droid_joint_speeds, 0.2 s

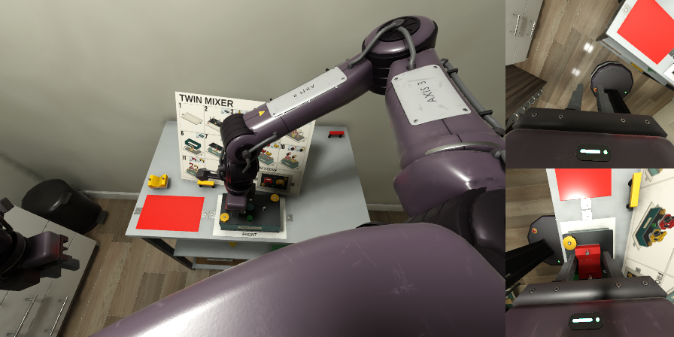R joints 93 33 -117 117 -60 -11 106, 375 -87 89, 5 9 -99, 90 -44 0, 50. L joints 118 77 -123 131 -82 1 -36, 342 302 192, 0 0 -100, 1 -100 0, 24. Torso joints 836. Base. Head -24 57. Camera 119 -27 684, 50 -22 -84, -40 -92 0

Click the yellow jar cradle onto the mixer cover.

[0.00, 0.00, 0.00, 0.01, 0.00, -0.01, 0.01, 0.54, 0.00, 0.01, 0.00, 0.01, 0.00, 0.00, 0.00, 0.78, 0.001, 0.000, 0.000, 0.00, 0.00, 0.00]
